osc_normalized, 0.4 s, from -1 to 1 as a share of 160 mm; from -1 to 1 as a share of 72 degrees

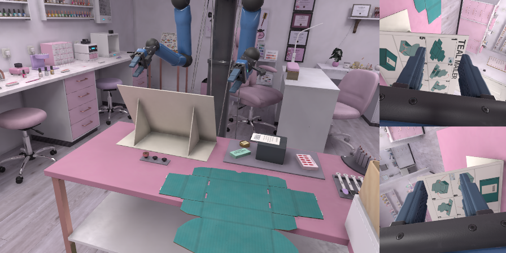R 505 -241 277, 87 8 -49, -48 -5 -87, 50. L 509 284 277, 87 -10 -48, 48 -5 88, 50. Base. Camera 1596 609 546, -83 -40 -39, -45 89 4

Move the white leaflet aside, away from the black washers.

[0.000, 0.000, 0.000, 0.000, 0.000, 0.000, -0.06, 0.000, 0.000, 0.000, 0.000, 0.000, 0.000, -0.07, 0.332, -0.185, 0.067]
